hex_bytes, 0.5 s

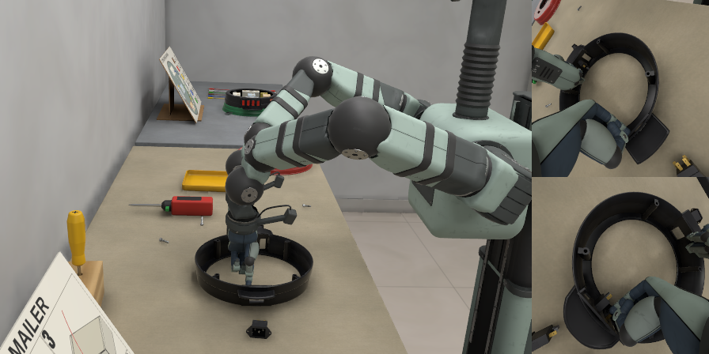R -23 581 1198, -5 76 64, 5 64 -76, 0, tips 18 37 68, 14 41 105, 5 37 62, -8 34 55. L -9 565 990, 3 88 -47, 7 -47 -88, 0, tips 18 -37 67, 14 -43 105, 5 -37 62, -9 -34 56. Base. Camera 611, 2 33 94, 100 -5 0

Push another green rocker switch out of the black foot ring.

80176587F800800800FFF8008008008008008008008008008008008007FD7FA7FE800800800FFF8008008008088207FE800800800800800800800800800
